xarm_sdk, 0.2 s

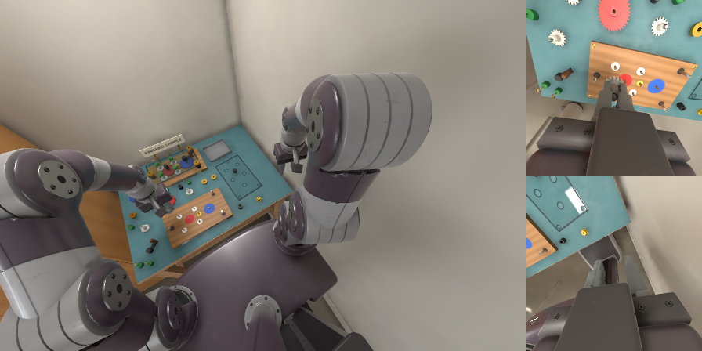R 245 -296 246, 1 -1 -100, -30 -95 1, 36. L 398 140 134, 1 0 -100, 1 -100 0, 13. Base. Camera -7 -37 766, 45 -28 -85, -54 -84 0
right.set_servo_cartesian([245.0, -296.4, 246.5, 179.7, -0.5, -17.3])
right.set_gripper_position(321)
left.set_servo_cartesian([397.8, 140.3, 133.5, -180.0, -0.7, 0.5])
left.set_gripper_position(115)
base.move(0.0, 0.0, 0.0)

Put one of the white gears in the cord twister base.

right.set_servo_cartesian([246.9, -296.3, 246.0, 179.6, -0.3, -17.3])
left.set_servo_cartesian([399.5, 140.4, 132.7, -180.0, -0.4, 0.5])
left.set_gripper_position(0)
base.move(-3.5, 0.0, 0.1)
